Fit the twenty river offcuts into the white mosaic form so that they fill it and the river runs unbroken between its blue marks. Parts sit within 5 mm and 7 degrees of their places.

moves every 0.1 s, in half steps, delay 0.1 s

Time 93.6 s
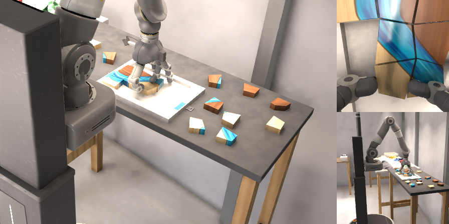C537 R504725586501600498559501581040t500467659i530594676m500530660r470595677e481571542

Rt500499500m500501500
Rt500498500m500502500
Rt500496500m500504500
Rt500496500i500510495r500510495
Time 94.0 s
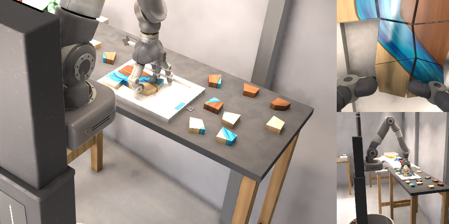C537 R504725586501600498559501581043t500466658i530594676m500532660r470595677e481571542

Ri500517491m500502500r500517491
Ri500517491r500517490
Ri500516489r500513491
R500496500i500514490r500507495
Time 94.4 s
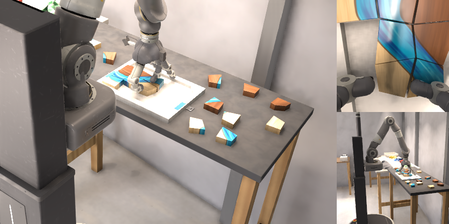C537 R504725586501600498559501581048t500463658i530611668m500534660r470612668e481571542

R500490500i500511491r500508494
R506484497500494500500i500507494
R517480491500486500500r500505496
R543478479500468500500i500505496r500505496
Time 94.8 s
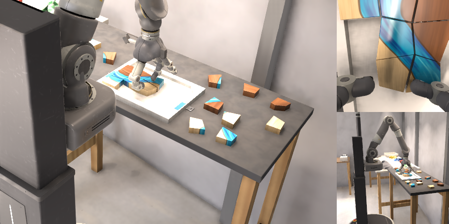C537 R505722585502600498556500583048t500463658i530620661m500534660r470618663e480570540

R569480466500448500500i500505496r500505495
R585488458499436502500t500501500r500505495
R592496454501432503500r500505496e554502453
R595500454502430501500e556508452
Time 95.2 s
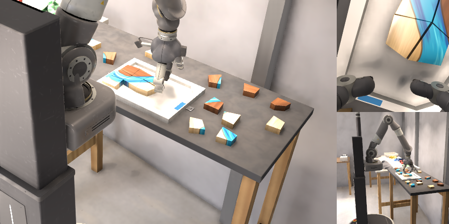C537 R520718578501600499519501598048t500463658i530624658m500534660r470620661e486569532

R595502454500430500500
R595502454500428500500
R595504454500426500500
R599504450500426500500
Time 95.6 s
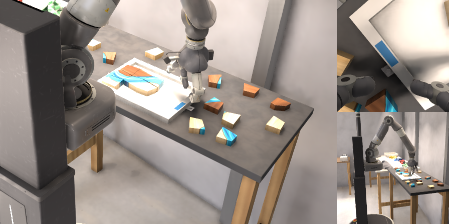C537 R541718568501600501464500593047t500464658i530625657m500534660r470625657e499572522

R601504451500424500500
R598504451498424499500
R592508454498430499500
R576512461500442500500
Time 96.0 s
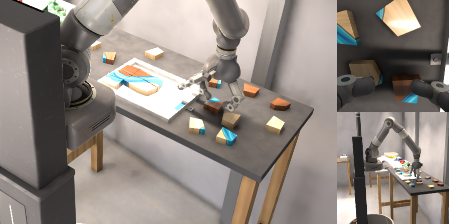C537 R563718557500600500419500559047t500464658i530625657m500534660r470625657e511578512

R548514477500464500500
R522512490499482497500
R507508500499492497500
hold
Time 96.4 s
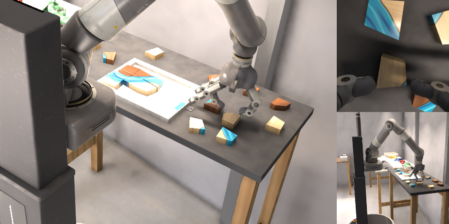C537 R573720552500600500407500537047t500464658i530625657m500534660r470625657e519583507

hold
hold
hold
hold
